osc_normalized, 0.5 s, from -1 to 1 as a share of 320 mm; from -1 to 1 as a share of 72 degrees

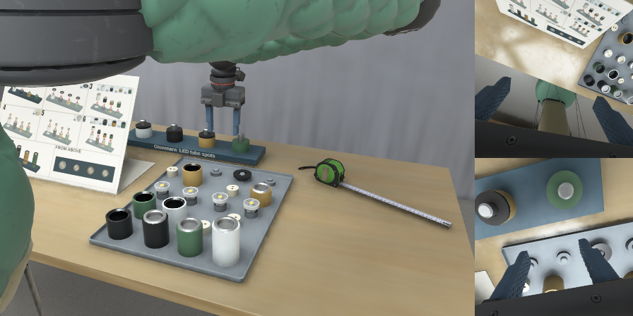R 867 -196 112, 1 0 -100, -16 -99 0, 65. L 617 172 483, 0 0 -100, 0 -100 0, 110. Camera -150 -400 511, 89 14 -43, 16 -99 1

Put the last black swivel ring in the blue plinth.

[-0.233, -0.201, -0.144, 0.000, 0.000, 0.000, -0.18, 0.002, -0.003, 0.000, 0.000, 0.000, 0.000, -1.00]
